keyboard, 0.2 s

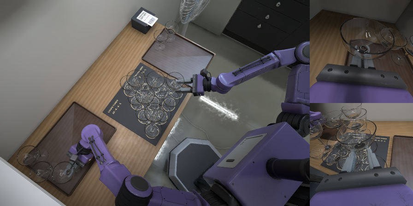R 162 757 344, -90 42 10, 11 0 99, 36. L -333 833 -55, -52 43 -74, -82 0 57, 10. Base. Camera 910, 6 95 32, 100 -6 0

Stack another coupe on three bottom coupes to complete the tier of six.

R> d23 r8 w3 e1 L> d26 r25 w29 e1 x10
